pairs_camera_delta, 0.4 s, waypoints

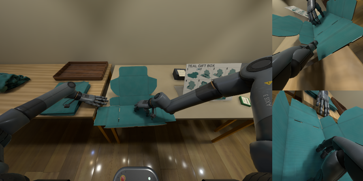R 43 161 663, 1 71 71, -85 -37 38, 71, tips 17 4 124, 28 97 124, 6 87 123, -16 90 121. L -328 128 724, 11 68 72, -97 23 -7, 27, tips 58 -103 74, 33 -140 100, 6 -153 101, -22 -144 97. Base. Head 0 45. Camera 1380, 0 -71 -71

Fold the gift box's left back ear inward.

R: position x=+3 y=+9 z=+7 rotation rx=-1.5 ry=+1.0 rz=-0.8 grip=-21 thumb thumb_x=+0 thumb_y=+6 thumb_z=+0 index index_x=-1 index_y=-10 index_z=+1 middle middle_x=+0 middle_y=+1 middle_z=+1 ring ring_x=+0 ring_y=+1 ring_z=+0 | L: position x=+41 y=-24 z=+32 rotation rx=-0.3 ry=-2.2 rz=+0.0 grip=-1 thumb thumb_x=-1 thumb_y=-1 thumb_z=+0 index index_x=+0 index_y=-3 index_z=-4 ring ring_x=+0 ring_y=+0 ring_z=+0 | base forward=+0 left=+0 turn_left=+0.0
